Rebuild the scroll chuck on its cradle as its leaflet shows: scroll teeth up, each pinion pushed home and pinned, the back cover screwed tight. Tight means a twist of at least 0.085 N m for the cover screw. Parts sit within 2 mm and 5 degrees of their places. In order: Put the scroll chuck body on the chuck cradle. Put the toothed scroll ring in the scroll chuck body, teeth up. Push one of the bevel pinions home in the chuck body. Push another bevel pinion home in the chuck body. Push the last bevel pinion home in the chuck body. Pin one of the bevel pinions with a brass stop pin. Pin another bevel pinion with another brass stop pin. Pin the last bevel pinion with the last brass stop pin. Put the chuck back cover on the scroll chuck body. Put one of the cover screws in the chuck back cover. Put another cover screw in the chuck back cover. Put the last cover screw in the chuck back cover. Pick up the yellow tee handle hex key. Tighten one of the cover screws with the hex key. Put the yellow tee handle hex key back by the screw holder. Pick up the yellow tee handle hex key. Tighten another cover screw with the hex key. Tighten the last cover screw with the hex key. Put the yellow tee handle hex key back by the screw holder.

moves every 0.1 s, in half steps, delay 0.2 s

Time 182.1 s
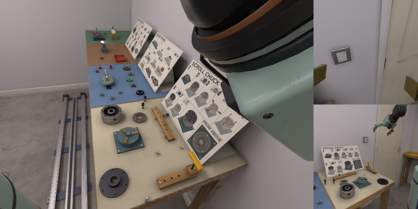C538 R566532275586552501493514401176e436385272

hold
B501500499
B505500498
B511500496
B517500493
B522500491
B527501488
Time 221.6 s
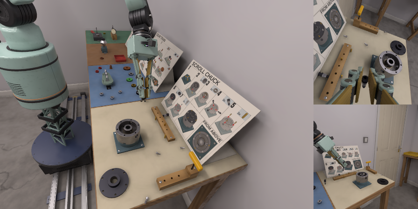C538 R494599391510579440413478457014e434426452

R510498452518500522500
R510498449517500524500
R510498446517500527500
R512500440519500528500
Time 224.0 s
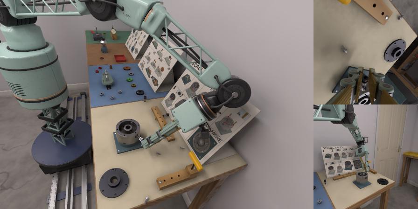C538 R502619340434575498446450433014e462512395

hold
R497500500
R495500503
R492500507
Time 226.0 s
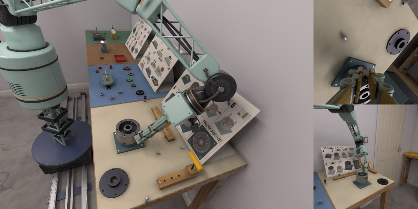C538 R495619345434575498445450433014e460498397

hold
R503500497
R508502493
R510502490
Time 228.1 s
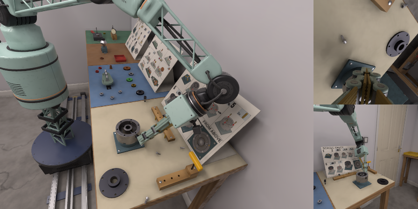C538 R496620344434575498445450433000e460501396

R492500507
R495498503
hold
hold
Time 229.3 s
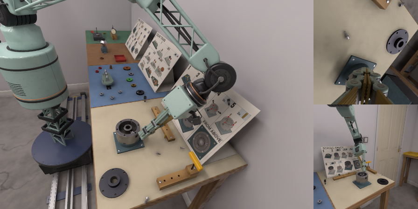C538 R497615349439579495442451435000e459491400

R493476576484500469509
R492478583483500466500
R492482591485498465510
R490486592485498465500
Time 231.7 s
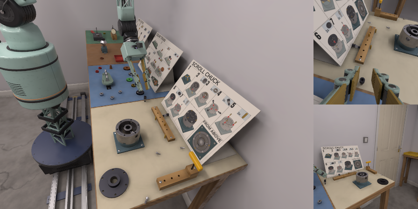C538 R490614431534572440413499450034e445435480

hold
hold
hold
hold
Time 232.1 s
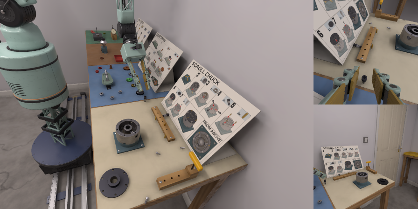C538 R490615432535571439413500450034e447438483

R504512495
R508524491
R511536486
R511538483
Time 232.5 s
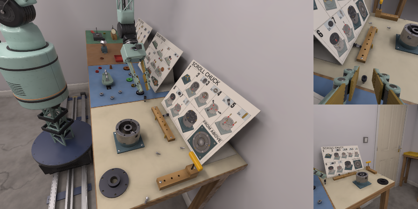C538 R491617432535571439413500450035e448439483

R508532486
R506522492
R500508497
hold
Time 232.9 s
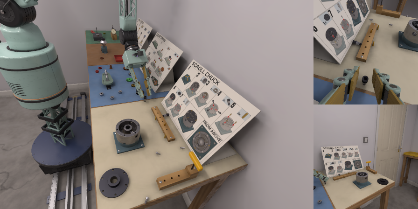C538 R493624429535571439413500450034e453446480

hold
hold
R502500501500500500466
R500500500
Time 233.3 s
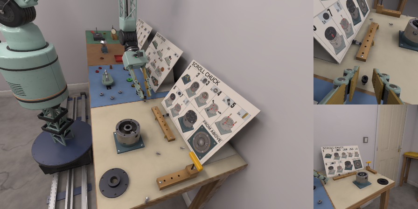C538 R493624429535571439413500450034e454447480

hold
hold
hold
hold
hold
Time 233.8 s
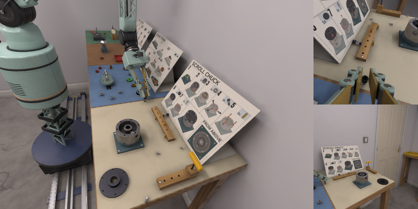C538 R493624429535571439413500450015e454447480

hold
R500494500
R501486498500498500500
R498480496499494504500
R498480490495490509500
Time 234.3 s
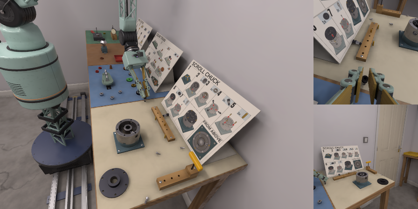C538 R493624429535571439413500450014e454446480

R497484485492486517500
R496490479488482521500
R496494476487478526500
R496498476486476527500
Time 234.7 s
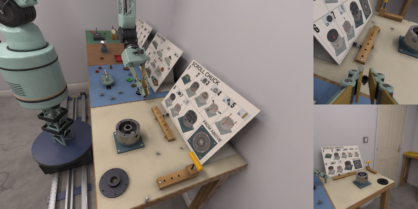C538 R492620427535571439417493444014e451443478

R494500475485476529500
R496500473485476529500
R496500473486474527500
R494500475486474527500
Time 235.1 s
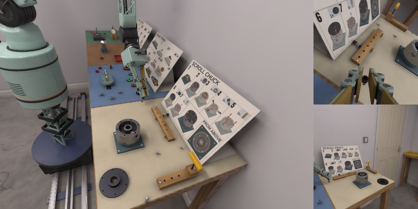C538 R491620422531572438431472433014e450441474

R494500475486474527500
R494500475485476529500
R496500473485476529500
R494500475486476527500
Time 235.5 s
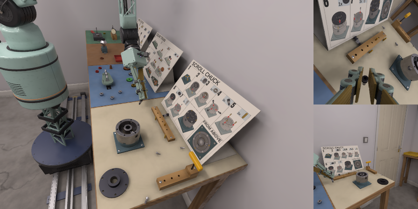C538 R490620417529572437453453425014e451442470

R494500475486474527500
R494500475486474527500
R494502475485474529500
R496502473485476529500
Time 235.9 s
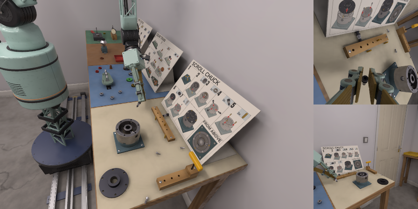C538 R489620411526571435478439424014e451442467

R496500476486476527500
R496500476486476527500
R494500475486474527500
R494500475485474529500
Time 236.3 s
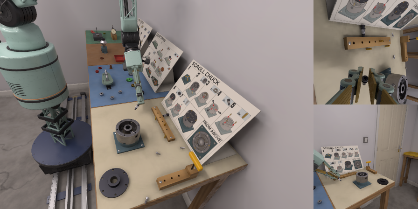C538 R488620406523570433505430429014e452444464

R494500475485474529500
R494500475483474527500
R493502474484476526500
R494502475486476527500
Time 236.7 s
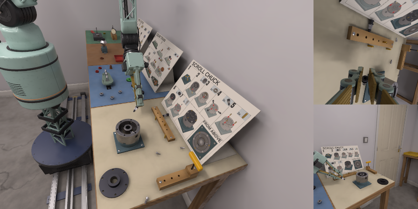C538 R487620401522568430533427440014e453445461

R494500475485474529500
R494500475485474529500
R494500475486474527500
R494502475486476527500
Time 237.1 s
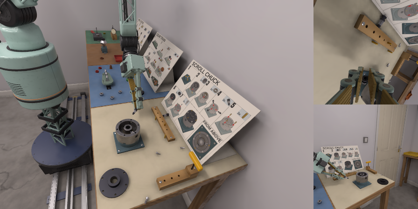C538 R486620396522565428557431455014e454448458

R494500475486476527500
R494500475486478524500
R494502472489482520500
R496502473492486514500
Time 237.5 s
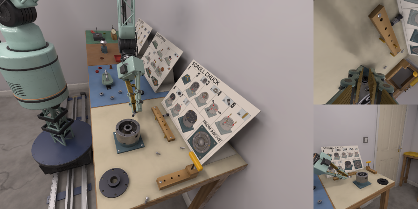C538 R485620390523563426577441474014e455449455

R496500479495492509500
R497498488
hold
R500500497
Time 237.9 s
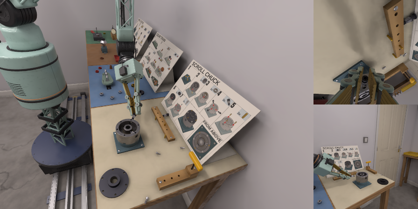C538 R483621385523561425585449485014e456451450

hold
hold
R500500497
R499500494
R497500488500498500500
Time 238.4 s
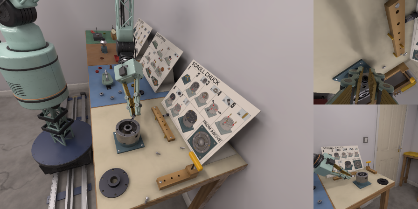C538 R483621384523561424585450485014e455451450

R497500482
R496500476
R496500476
R496500479
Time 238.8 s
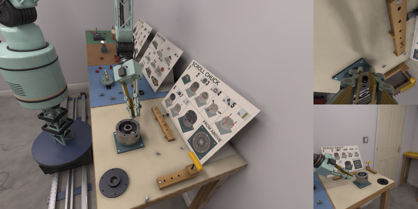C538 R483621382524561425585450486014e455451447

R497500482
R497500485
R499500489
R499500492
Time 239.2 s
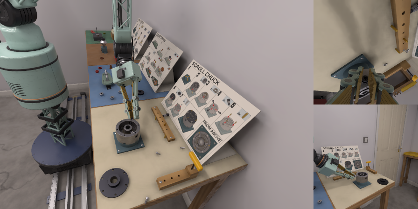C538 R482621378524561425585450486014e454451443

hold
R500500497
hold
hold
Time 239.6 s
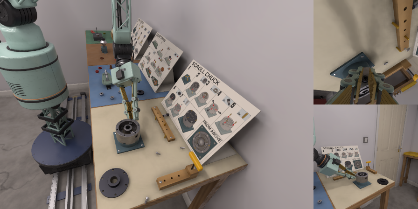C538 R482621376524561425585450486014e454451442

R500500500500500500510
R500500500500500500507
hold
hold
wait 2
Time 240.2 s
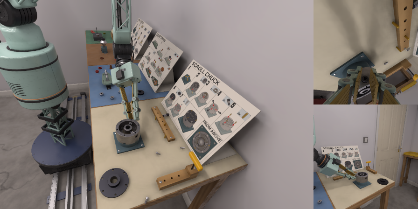C538 R482621376524561425585450486021e454451441

R500500503
R501500508
R503500512
R504502514
R504502511
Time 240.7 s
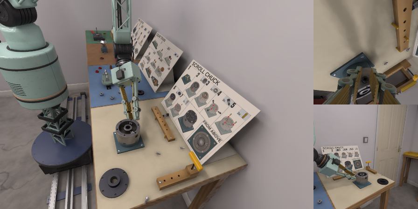C538 R482621377524561425585450486021e454451442

hold
hold
hold
R500500500500500500478
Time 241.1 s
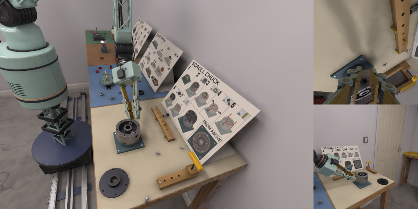C538 R482621379524561425585450486022e455451444

hold
hold
hold
hold
hold
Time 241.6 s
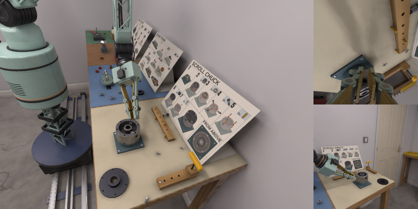C538 R482621379524561425585450486006e455451444

R498500499
R498500496
R499500492
R499500489
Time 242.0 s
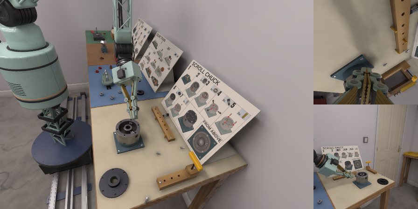C538 R482621378524561425585450486000e455451444

R498500486
R497500488
R500500490
R499500494
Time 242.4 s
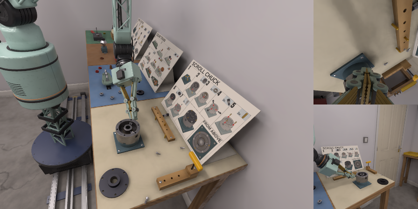C538 R482621376524561425585450486000e454451442

R498500496
hold
R500500497
hold
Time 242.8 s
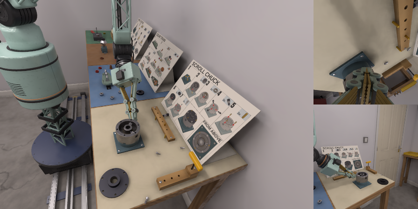C538 R482621375524561425585450486000e454451441

hold
R500496503
R501492511500502500500
R505488519501506498500
R508488525501510496500
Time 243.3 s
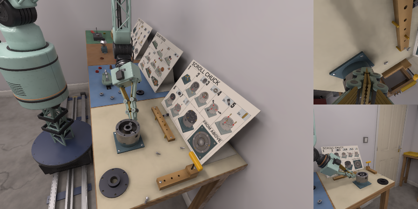C538 R482620375524561425585450486000e454451441

R511492524502518491500
R512496520503524487500
R516498513504530483500
R517500511505534481500
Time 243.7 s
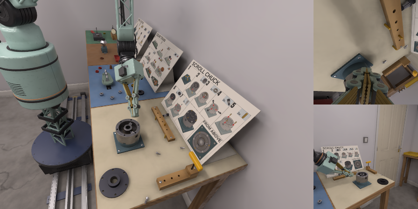C538 R484618380520561423581446478000e454449446

R517502511506534479500
R517502511506534479500
R517500508505534478500
R518500509503534480500
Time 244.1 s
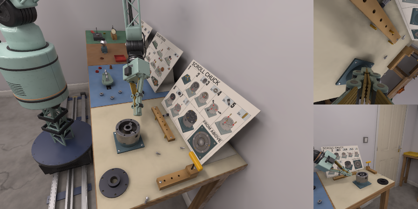C538 R487618382510562422565437458000e455450451

R517500508503534480500
R517500508503534480510
R515500507505534478507
R517500508505532478508
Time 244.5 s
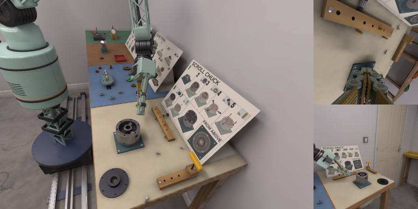C538 R491619384500563422542430443000e457452454

R517502508503532477500
R517502508502534478505
R517502508503534480500
R517500508503534480500
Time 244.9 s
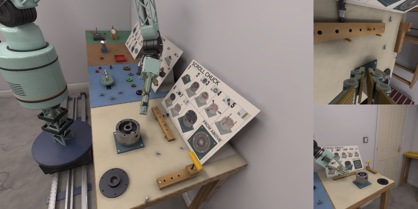C538 R494619386492565425516426434008e458453455

R515500507502534478500
R516500505503534477504
R516500505503532477500
R515500507502532478500
